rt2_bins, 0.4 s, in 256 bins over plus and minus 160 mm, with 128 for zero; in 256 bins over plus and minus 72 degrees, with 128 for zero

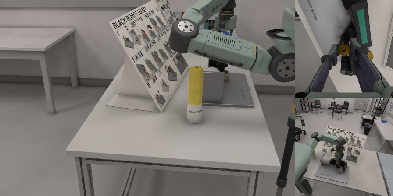R 411 -296 179, 0 0 -100, 96 -27 0, 24. Base. Camera 512 1155 609, 15 -89 -43, -99 -16 -2

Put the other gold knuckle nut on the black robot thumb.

0 128 128 128 129 127 128 173 128 128 128
